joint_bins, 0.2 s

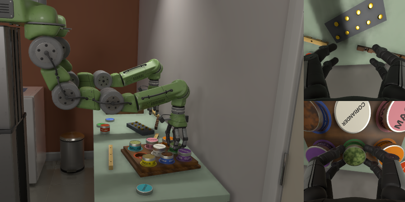R joints -8 22 46 36 132 131 40, 615 -123 62, -1 0 -100, -17 99 0, 40, tips 19 -27 146, 18 28 147, -18 29 147, -18 -28 146. L joints 9 16 63 31 56 -142 -49, 595 275 122, -1 0 -100, 10 100 0, 77, tips 19 47 146, 18 -47 147, -18 -47 146, -18 47 147. Torso joints 726. Base. Camera 228 -1262 515, 22 95 -21, 97 -22 4

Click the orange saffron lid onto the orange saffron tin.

132 118 150 126 115 147 111 110 128 121 128 128 135 128 128 134 128 128 122 128 128 136 116 134 129 127 101 158 128 128 128 128 128 128 128 128 128 128 128 128 127 128 128 128
